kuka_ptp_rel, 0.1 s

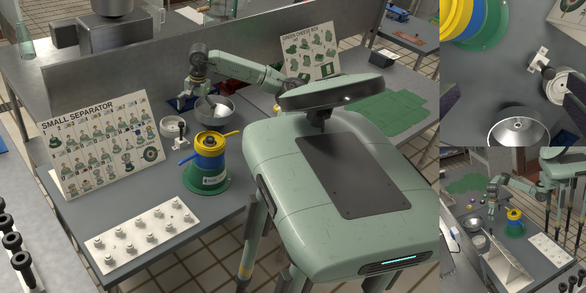R joints 28 110 -72 94 -67 105 -69, 669 196 219, 0 0 -100, 62 78 0, 120. Torso joints 606. Base. Camera -556 498 1130, 72 -24 -65, -26 -96 8

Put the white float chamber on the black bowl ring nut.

PTP_REL {A1 -0.08, A2 -0.03, A3 -0.08, A4 -0.06, A5 -0.09, A6 -0.05, A7 -0.02}
SET_base({forward 0.3, left 0.0, turn_left 0.00})
